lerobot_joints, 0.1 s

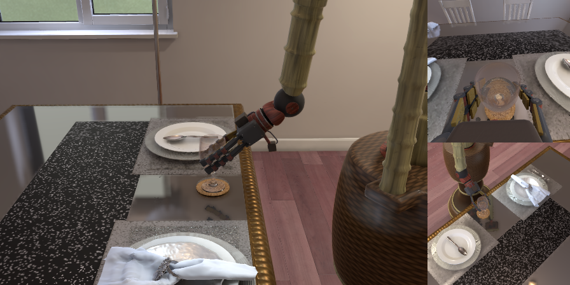R joints -15 8 63 101 -45 -46 7, 498 278 102, 44 65 -62, 83 -56 0, 76. Torso joints 252. Camera -440 857 667, 76 -49 -42, -54 -84 -1
{"j1.pos": -15.4, "j2.pos": 8.0, "j3.pos": 63.0, "j4.pos": 100.8, "j5.pos": -45.5, "j6.pos": -46.2, "j7.pos": 7.3, "grip.pos": 57, "t1.pos": 252.0}

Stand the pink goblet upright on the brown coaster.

{"j1.pos": -15.5, "j2.pos": 7.9, "j3.pos": 63.0, "j4.pos": 100.9, "j5.pos": -45.5, "j6.pos": -45.9, "j7.pos": 7.3, "grip.pos": 72, "t1.pos": 252.0}
